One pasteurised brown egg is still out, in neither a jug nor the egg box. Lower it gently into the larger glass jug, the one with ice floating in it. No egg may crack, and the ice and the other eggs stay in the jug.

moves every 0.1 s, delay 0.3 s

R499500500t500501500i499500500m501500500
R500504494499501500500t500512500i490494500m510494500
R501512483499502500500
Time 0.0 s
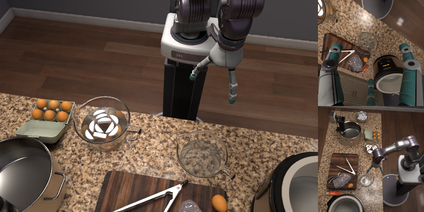C554 R540627364500600500599500483119t500431623i559534623m441534623e532558421

R503521470498504499500t500510499i491495499m509495499
R504528459496505499500t500507499i491495499m509495499
R505532454494507499500t500506500i490494500m510494500
R506533453493508498500t500505500i490494500m510494500
R506533453492509498500t500505500i495497500m505497500
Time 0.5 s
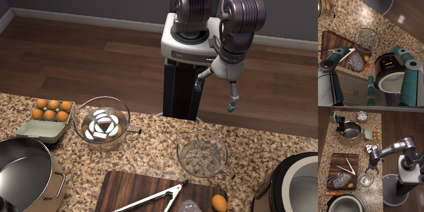C554 R541634353500600497598499478095t500445623i547527623m453527623e534563411

R506533454492509498500t500507500i497498500m503498500
R505535455492510498500t500501500i498499500m502499500
R505537457492510497500t500507500i485491498m515491498
R504540460492510497500t500503500i499500500m501500500
R504543463492509497500t500503500i498499500m502499500
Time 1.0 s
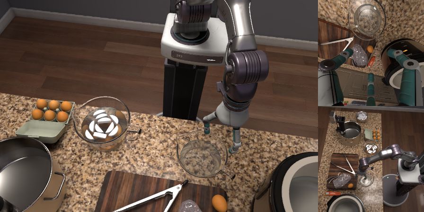C554 R544650332502599487594494466076t500454623i538522623m462522623e536574396

R504547468493508497500i506504501m494504501
R503550474494507497500
R502548481495505498500
R501544487
R500535493
